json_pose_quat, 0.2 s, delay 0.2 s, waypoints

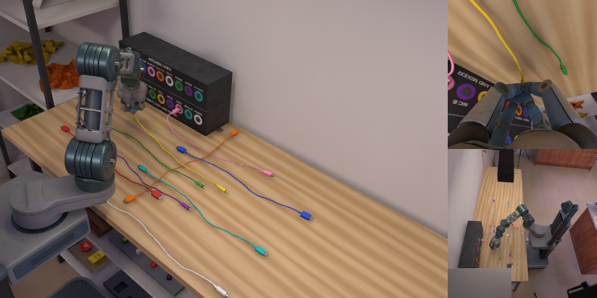R 601 211 89, 31 38 -87, -15 93 35, 0, tips 0 -10 160, 14 0 159, 0 7 158, -11 0 158. Base. Camera -324 -940 1026, 63 48 -62, 64 -77 5
{"arm": {"position": [0.601, 0.211, 0.089], "rotation": [0.167, -0.045, 0.967, 0.187], "gripper": 0.000, "thumb": [0.000, -0.010, 0.160], "index": [0.014, 0.000, 0.159], "middle": [0.000, 0.007, 0.158], "ring": [-0.011, 0.000, 0.158]}, "base": [0.000, 0.000, 0.000]}

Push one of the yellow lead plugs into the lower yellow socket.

{"arm": {"position": [0.614, 0.210, 0.089], "rotation": [0.195, 0.099, 0.963, 0.155], "thumb": [0.000, 0.013, 0.146], "index": [-0.018, 0.000, 0.139], "middle": [0.000, -0.021, 0.138], "ring": [0.017, 0.000, 0.139]}}
